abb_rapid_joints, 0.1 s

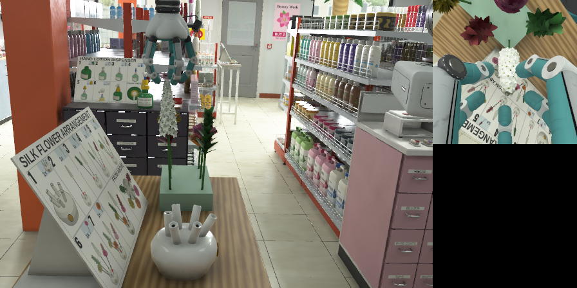R joints -8 40 79 -5 61 -91, 690 77 350, 2 -7 -100, -21 98 -7, 51, tips 0 -34 147, 32 -10 146, 20 27 147, -20 27 146, -32 -10 146. Torso joints 912. Base. Camera 279 984 467, 28 -92 -28, -95 -31 4
MoveAbsJ [-8.4,40.0,78.8,-4.6,60.8,-91.4], vmax, fine, tool0;
g_MoveTo 51.4;
Set_thumb [0.0,-34.0,146.9];
Set_index [32.4,-10.4,146.5];
Set_middle [19.7,27.2,146.8];
Set_ring [-19.7,27.2,146.4];
Set_little [-32.4,-10.4,146.5];
Set_torso [911.5];
Set_base [0.0,0.0,0.0];

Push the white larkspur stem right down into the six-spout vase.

MoveAbsJ [-8.4,41.9,80.1,-4.8,57.5,-91.2], vmax, fine, tool0;
g_MoveTo 52.0;
Set_thumb [0.0,-34.2,147.0];
Set_index [32.8,-10.4,146.6];
Set_middle [20.4,27.5,146.6];
Set_ring [-20.5,27.7,146.6];
Set_little [-32.8,-10.4,146.6];
Set_base [-0.1,-0.1,0.0];
